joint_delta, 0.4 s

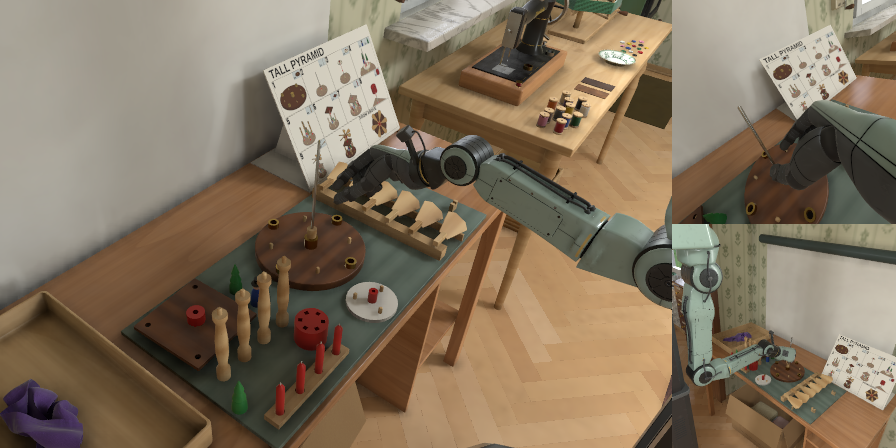R joints 0 -12 110 4 -42 65, 582 51 177, 51 58 -63, 69 -72 -11, 15, tips 20 32 149, 21 80 150, 8 52 90, -14 48 80. Torso joints 789. Base. Camera 30 777 821, 48 -62 -62, -75 -66 8

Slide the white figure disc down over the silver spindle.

R366484522202402852499t500500500i500500500m499500500r500500500 B500500500
